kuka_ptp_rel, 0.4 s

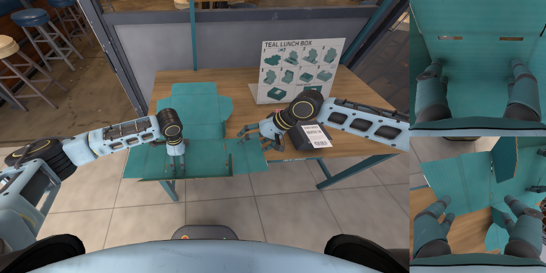R joints 88 67 -100 117 96 -60 -40, 435 -183 885, 9 38 -92, 4 92 38, 90, tips 18 -53 131, 19 53 131, -19 53 131, -19 -53 131. L joints 59 36 -79 105 64 -88 -110, 419 106 795, 0 0 -100, 100 6 0, 112, tips 19 66 131, 19 -66 131, -19 -66 131, -19 66 131. Torso joints 665. Base. Head 0 54. Camera 123 -1 1356, 58 0 -81, 0 -100 0

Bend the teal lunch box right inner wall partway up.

R: PTP_REL {A1 -9.74, A2 16.78, A3 -2.26, A4 -3.21, A5 15.37, A6 8.43, A7 -27.91}
R: GRIP(89.8)
L: PTP_REL {A1 0.01, A2 -0.06, A3 0.00, A4 -0.12, A5 0.02, A6 0.01, A7 -0.06}
L: GRIP(101.0)
